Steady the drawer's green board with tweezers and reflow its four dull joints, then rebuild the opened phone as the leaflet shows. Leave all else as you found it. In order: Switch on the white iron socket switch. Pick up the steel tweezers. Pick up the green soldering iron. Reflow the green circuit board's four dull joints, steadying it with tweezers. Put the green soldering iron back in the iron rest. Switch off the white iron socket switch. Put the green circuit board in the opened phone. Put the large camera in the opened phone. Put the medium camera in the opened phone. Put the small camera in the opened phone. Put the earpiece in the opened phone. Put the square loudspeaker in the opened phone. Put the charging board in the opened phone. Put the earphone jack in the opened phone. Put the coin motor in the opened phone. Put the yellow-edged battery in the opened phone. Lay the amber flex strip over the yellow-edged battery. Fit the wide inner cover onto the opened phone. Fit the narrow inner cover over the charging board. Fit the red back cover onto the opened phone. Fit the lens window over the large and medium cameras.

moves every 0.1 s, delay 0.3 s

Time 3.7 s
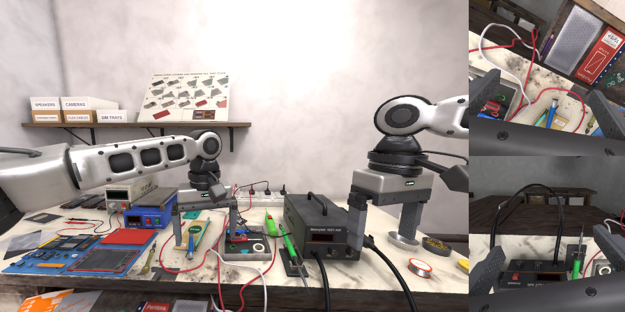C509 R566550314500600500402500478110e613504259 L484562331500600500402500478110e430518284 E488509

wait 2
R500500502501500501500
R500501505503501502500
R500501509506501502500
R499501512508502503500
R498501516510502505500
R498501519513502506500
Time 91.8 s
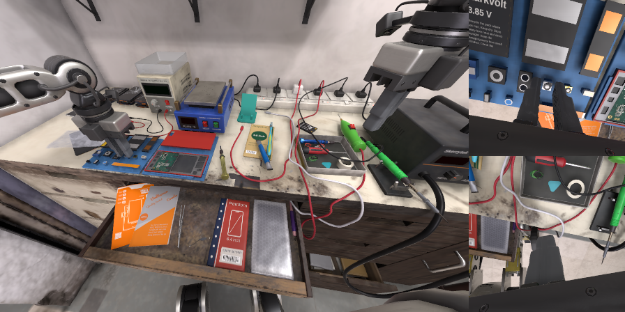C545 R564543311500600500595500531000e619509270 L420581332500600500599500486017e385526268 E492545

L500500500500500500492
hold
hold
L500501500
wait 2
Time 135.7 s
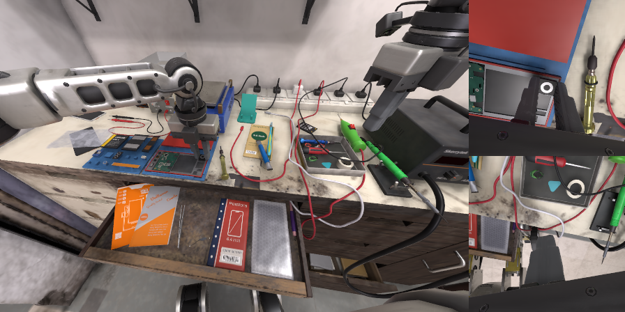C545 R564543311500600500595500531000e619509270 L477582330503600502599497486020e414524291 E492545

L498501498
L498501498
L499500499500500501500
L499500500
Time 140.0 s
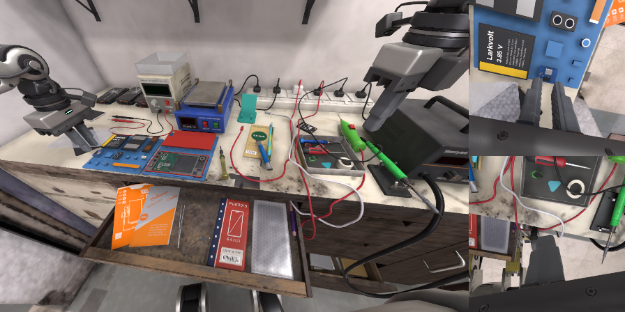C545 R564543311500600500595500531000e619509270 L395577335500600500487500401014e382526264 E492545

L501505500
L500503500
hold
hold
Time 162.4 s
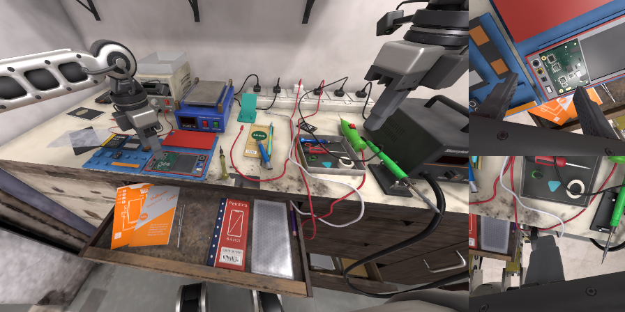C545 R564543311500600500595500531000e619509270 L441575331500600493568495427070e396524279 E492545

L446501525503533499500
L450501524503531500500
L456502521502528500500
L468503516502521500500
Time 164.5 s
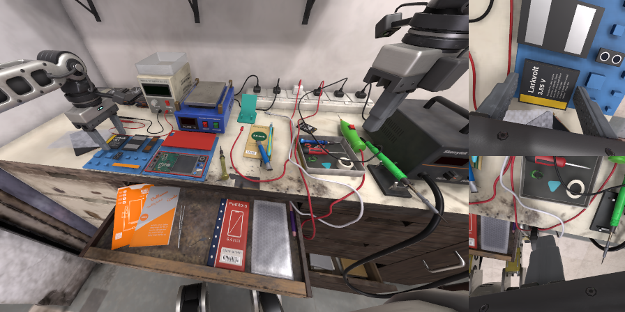C545 R564543311500600500595500531000e619509270 L403582349500600500487500401070e393528277 E492545

hold
hold
hold
hold
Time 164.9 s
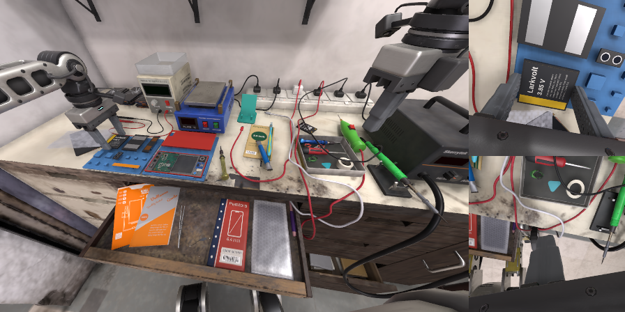C545 R564543311500600500595500531000e619509270 L403582349500600500488500401064e393528277 E492545

L501497500
L504494498
L515492494
L527492490
L539494486
L546496482500501500500
L550497481
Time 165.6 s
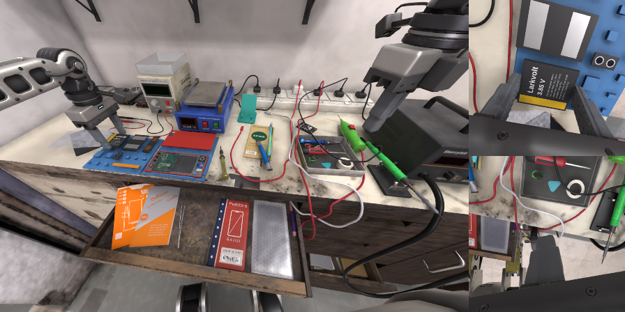C545 R564543311500600500595500531000e619509270 L405580348500600500487500401064e392528276 E492545

L551498481500500499500
L551499481e506496505
L550501481500500499500
L550501481
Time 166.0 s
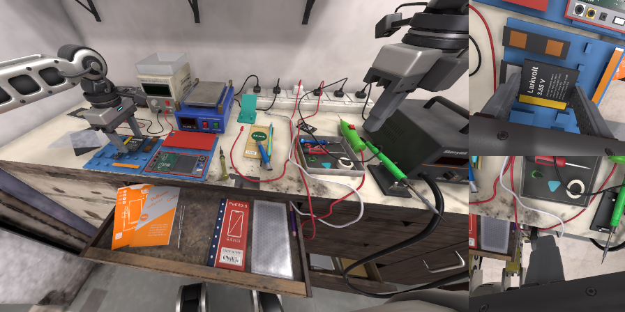C545 R564543311500600500595500531000e619509270 L424578341500600501487500401064e392527276 E492545

L549502482
L547503483500501499500
L542504484
L529505489
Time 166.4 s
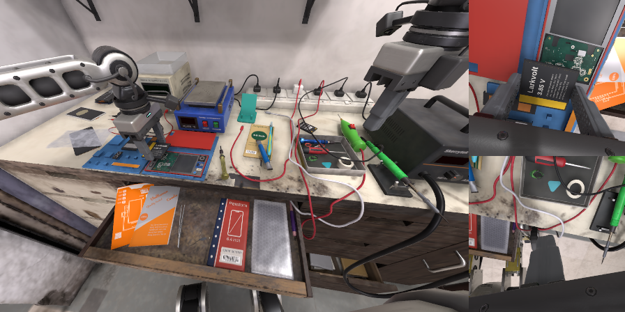C545 R564543311500600500595500531000e619509270 L446578332501600501487501401064e396525280 E492545

L516506494
L507505497
L502503499
L500502500
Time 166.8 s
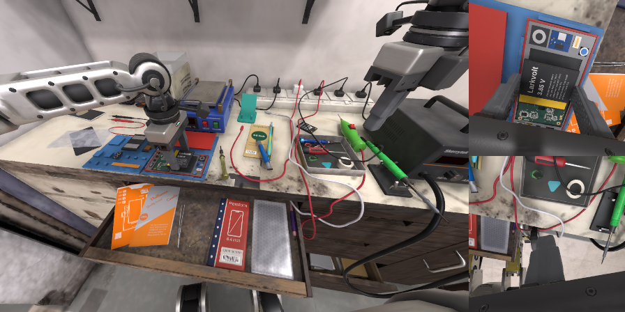C545 R564543311500600500595500531000e619509270 L464579326502600501486501401064e403526285 E492545

hold
hold
hold
hold
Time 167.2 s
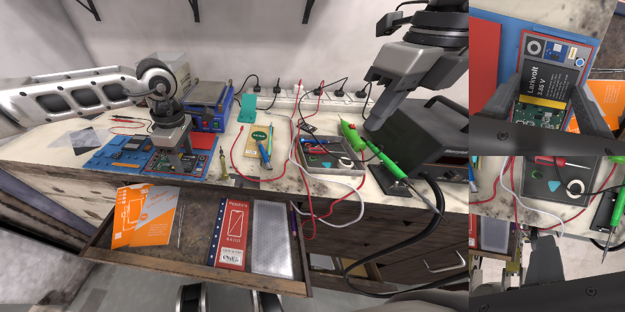C545 R564543311500600500595500531000e619509270 L465581325502600501486501401064e404527286 E492545

L500501501
L500502501
L500503500
L500503500
L499502499
L498501499
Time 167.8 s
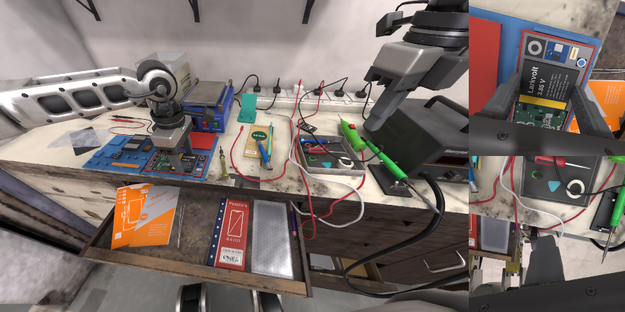C545 R564543311500600500595500531000e619509270 L465582325502600501486501401064e404527286 E492545

L498501498
L498500499
L499500499
L499501500
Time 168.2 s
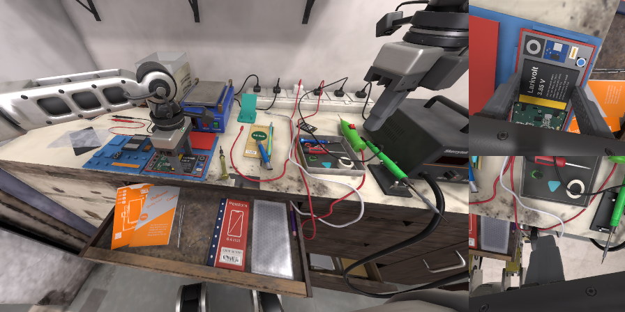C545 R564543311500600500595500531000e619509270 L465582325502600501486501401064e403527286 E492545

L500501500500499501500
L500501501499499502500
hold
hold
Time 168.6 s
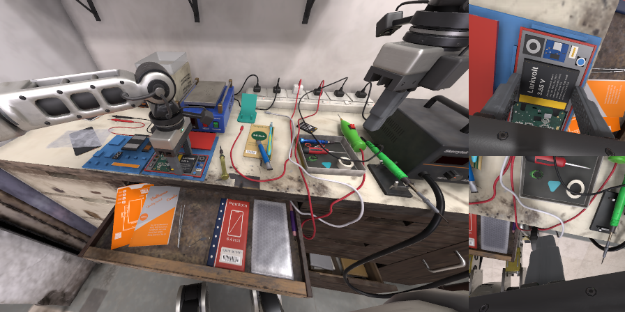C545 R564543311500600500595500531000e619509270 L465582325502600501486501401064e403527285 E492545

hold
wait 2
L500500500500500500504
hold
hold
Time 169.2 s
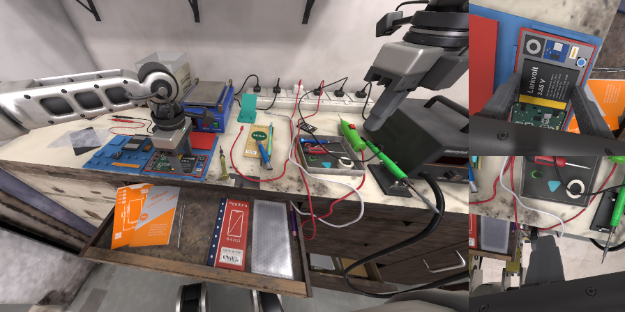C545 R564543311500600500595500531000e619509270 L465582325500600500487500401064e404527286 E492545

hold
L500498500
L499494500
L493491498500500500460
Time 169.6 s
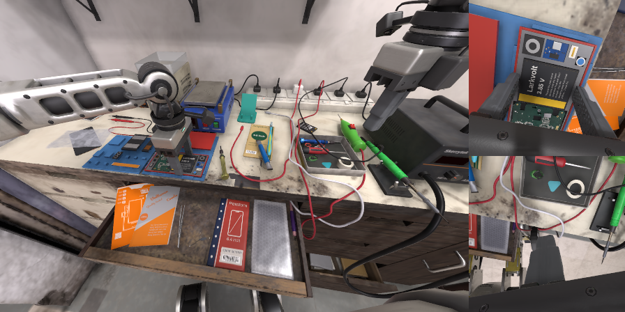C545 R564543311500600500595500531000e619509270 L465582325500600500487500401068e404527286 E492545

L484491496500500500460
L476494494500500500460
L472498493500501500473
L473502494
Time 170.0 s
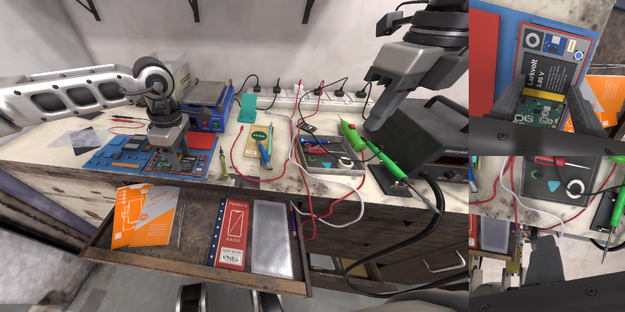C545 R564543311500600500595500531000e619509270 L463580324500600500487500401038e403526285 E492545

L478506496
L485507498
L491507500e496499496
L496505501
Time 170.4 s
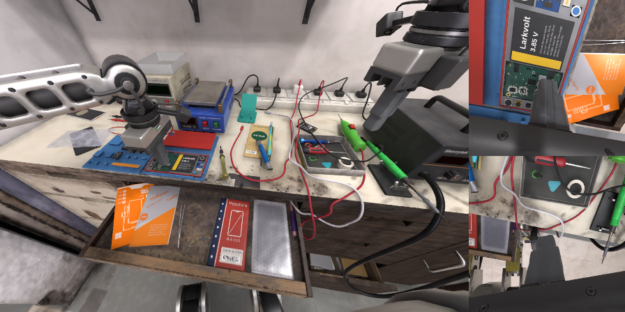C545 R564543311500600500595500531000e619509270 L451579322500600501486501401000e394526279 E492545

L499503501
L500503500
L500502500
L499502500
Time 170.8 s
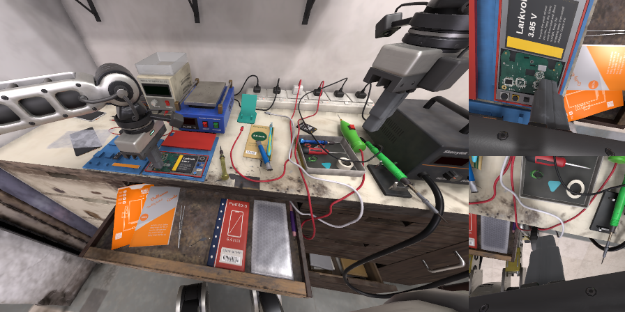C545 R564543311500600500595500531000e619509270 L448582322500600500486500401000e392527276 E492545

hold
L498500500
L497500500
hold
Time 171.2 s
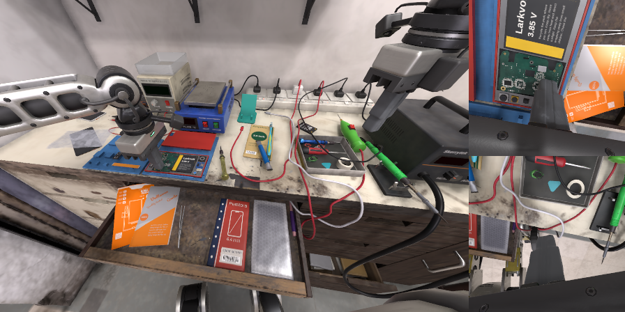C545 R564543311500600500595500531000e619509270 L448583322500600500486500401000e392527276 E492545

hold
hold
hold
hold
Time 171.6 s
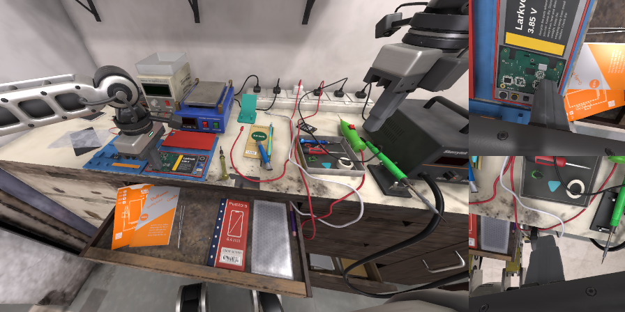C545 R564543311500600500595500531000e619509270 L447583322500600500486500401000e391527276 E492545

L500498500
L499495500
L498491500
L490487501
L479486501500499500515
L465489501
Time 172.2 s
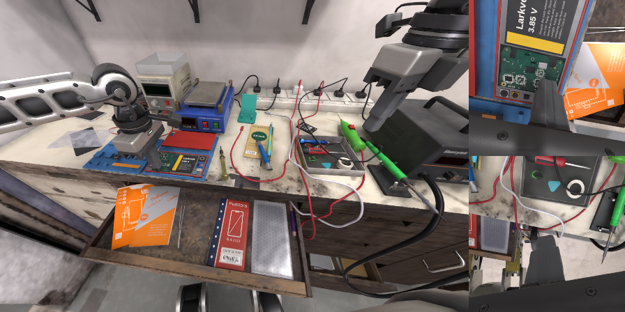C545 R564543311500600500595500531000e619509270 L447582322500600500486500401000e391527275 E492545

L456493501
L458499501
L467502501
L480504500
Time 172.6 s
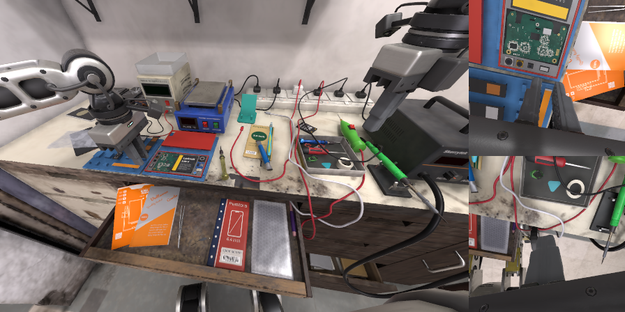C545 R564543311500600500595500531000e619509270 L435576322500600500487500401015e387525271 E492545

L491503500
hold
hold
hold
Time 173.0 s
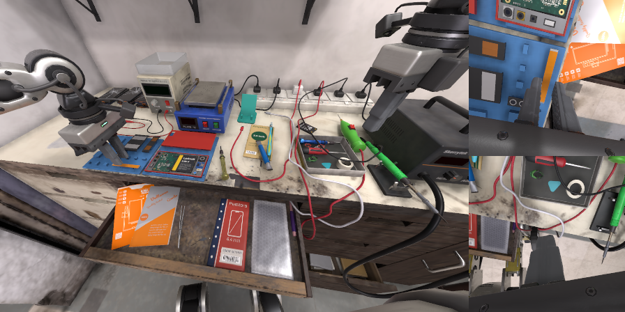C545 R564543311500600500595500531000e619509270 L423577322500600500487500401015e382526263 E492545

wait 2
L502506500
L503511500
L502512500
L501508500
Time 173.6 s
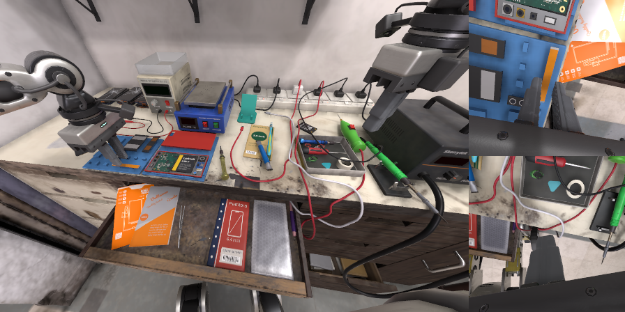C545 R564543311500600500595500531000e619509270 L423578323500600500487500401015e382527263 E492545

L500505500
L500503500
hold
hold
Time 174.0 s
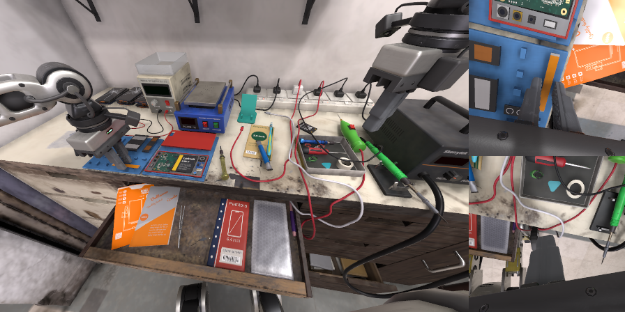C545 R564543311500600500595500531000e619509270 L424582323500600500487500401015e382528264 E492545

L500500500500500500494
hold
L500500500500500500497
hold
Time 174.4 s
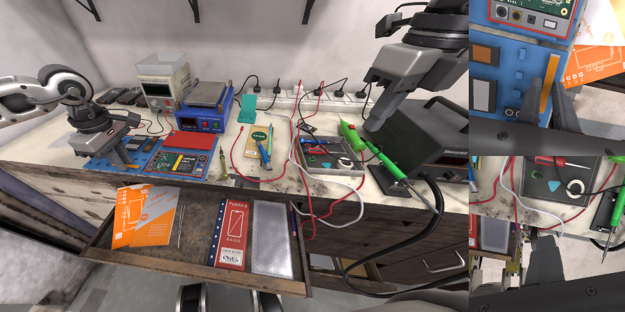C545 R564543311500600500595500531000e619509270 L424583323500600500487500401012e382528264 E492545

hold
L501497501
L503494501
L510492504
L519491507
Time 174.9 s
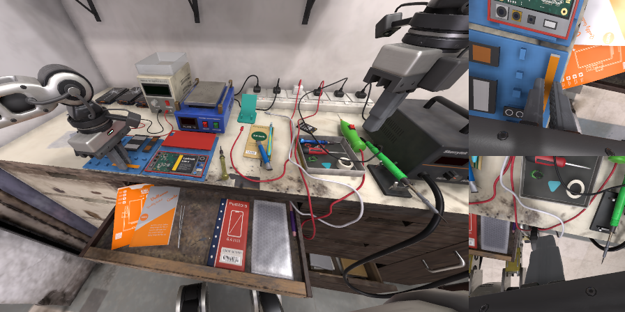C545 R564543311500600500595500531000e619509270 L424582323500600500487500401009e382528264 E492545

L527493510
L531496511e517494521
L526498509
L517499506
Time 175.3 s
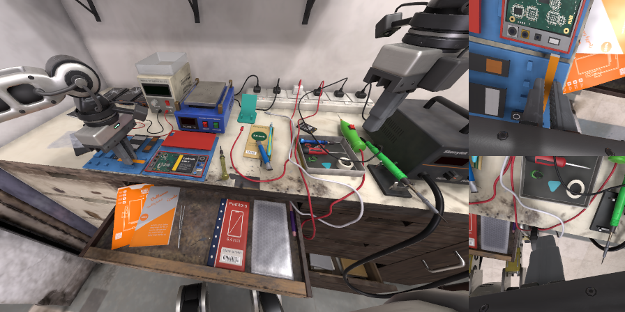C545 R564543311500600500595500531000e619509270 L430579325500600500487500401009e384527267 E492545

L508500503
L503501501
hold
hold
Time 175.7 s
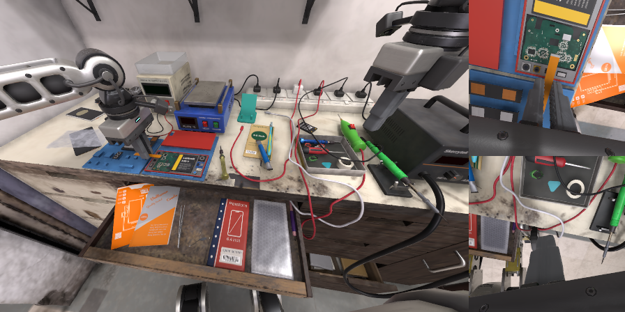C545 R564543311500600500595500531000e619509270 L440578328500600500487500401009e390525274 E492545

hold
L507500499
L516500498
L527501497
L536502496
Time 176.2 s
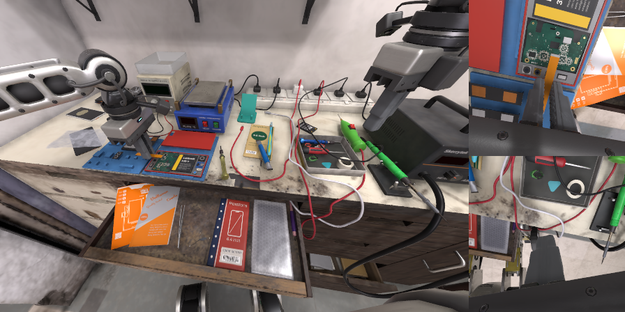C545 R564543311500600500595500531000e619509270 L440578328500600500487500401009e391525275 E492545

L540503495
L539504495
L529505497
L518505499
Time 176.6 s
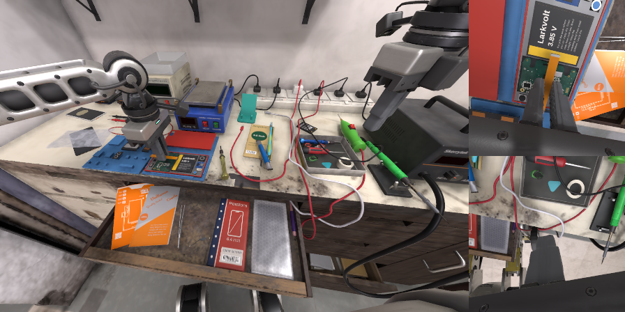C545 R564543311500600500595500531000e619509270 L453579327500600500487500401009e396525280 E492545

L508504499
hold
L500501500
hold
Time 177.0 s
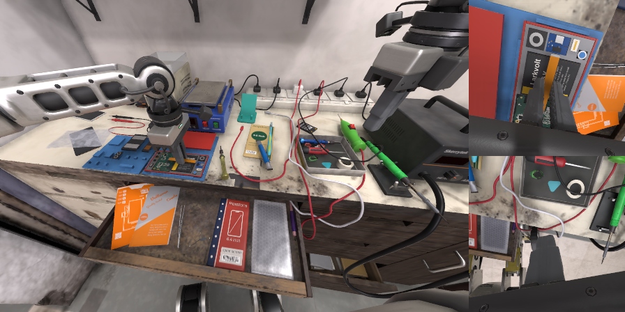C545 R564543311500600500595500531000e619509270 L464581326500600500487500401009e403526285 E492545

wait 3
L500502500
L500503499
L500503499
L500502500
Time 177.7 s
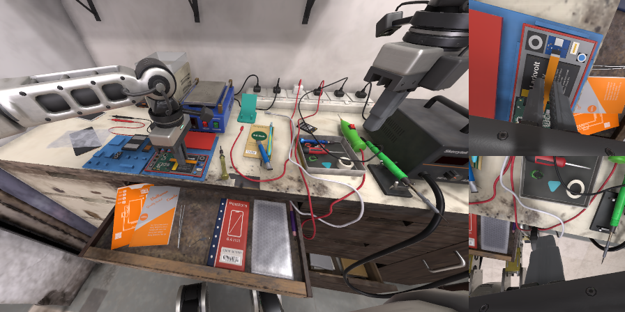C545 R564543311500600500595500531000e619509270 L464581326500600500487500401009e403526286 E492545

hold
L500501500500500500505
hold
hold
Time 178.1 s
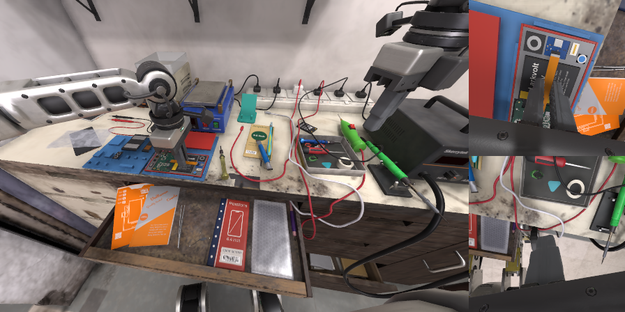C545 R564543311500600500595500531000e619509270 L464582325500600500487500401009e403527286 E492545

hold
L500499500
L500496500
L500494500
L500495500
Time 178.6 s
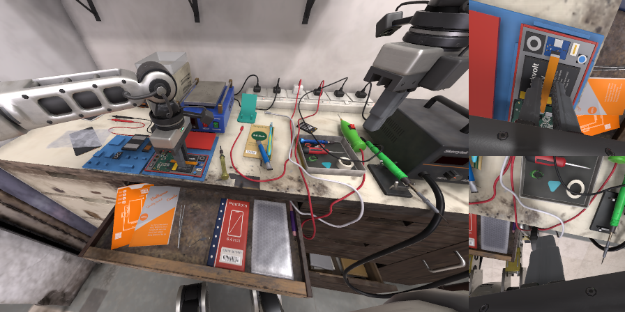C545 R564543311500600500595500531000e619509270 L464582325500600500487500401014e403527286 E492545

hold
hold
L500500501500500500486
hold
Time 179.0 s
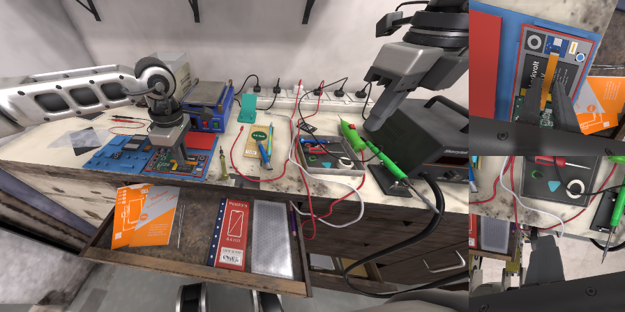C545 R564543311500600500595500531000e619509270 L464580325500600500487500401014e403526286 E492545

L501501500
hold
hold
L500502500
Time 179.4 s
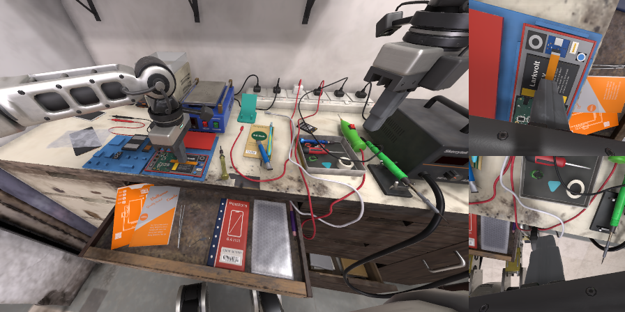C545 R564543311500600500595500531000e619509270 L464580325500600500487500401000e403526286 E492545

L500505500
L500506500
L500505500
L499507500
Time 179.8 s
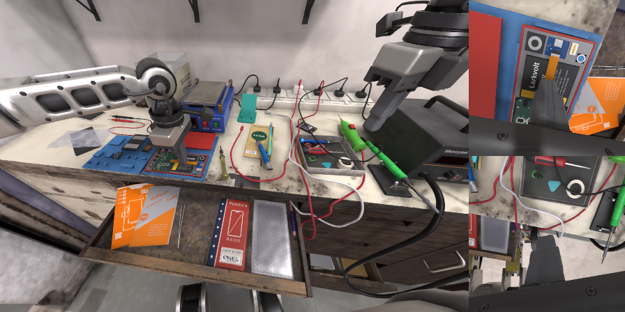C545 R564543311500600500595500531000e619509270 L464581325500600500487500401000e404527286 E492545

L499509500
hold
hold
L499505500
L499501500
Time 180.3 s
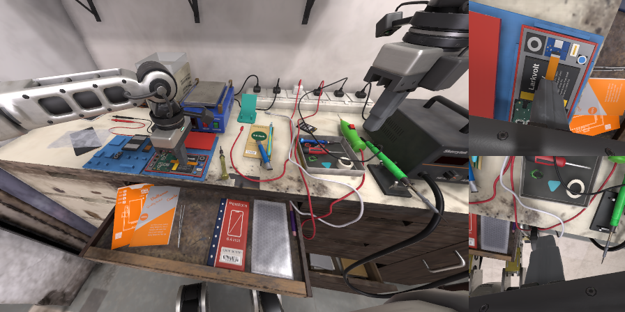C545 R564543311500600500595500531000e619509270 L464582326500600501487501401000e403527286 E492545

L499497500
L497492501
L490487505
L480485510500500500540
L466489516499500500540
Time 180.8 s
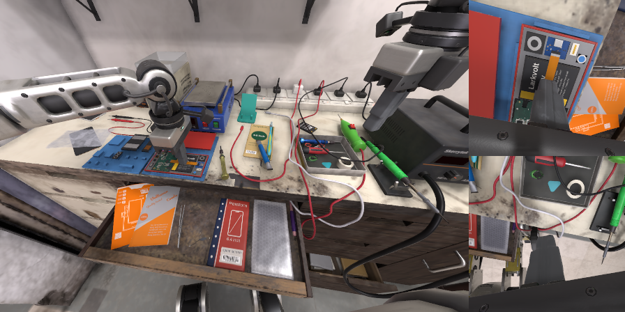C545 R564543311500600500595500531000e619509270 L464581325500600500487500401000e403527286 E492545

L455493521500500500540
L450496524500500500540e486495488
L449497525500500500522e489495490
L449499525e492499493
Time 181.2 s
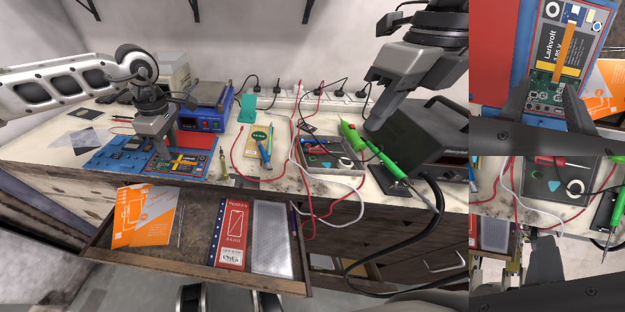C545 R564543311500600500595500531000e619509270 L453576331500600500487500401055e400525283 E492545

L450501524e495503496
L456502521
L465503517
L478503511
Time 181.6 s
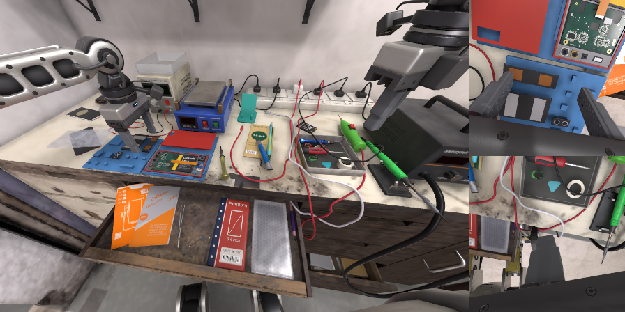C545 R564543311500600500595500531000e619509270 L431575341501600500487500401081e395524279 E492545

L490503505
hold
L500501500
hold
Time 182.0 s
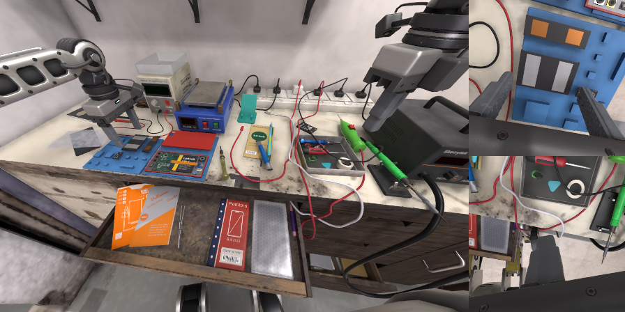C545 R564543311500600500595500531000e619509270 L418577348501600500487500401081e395525279 E492545

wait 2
L507506500
L514512499
L511512499
L504508500
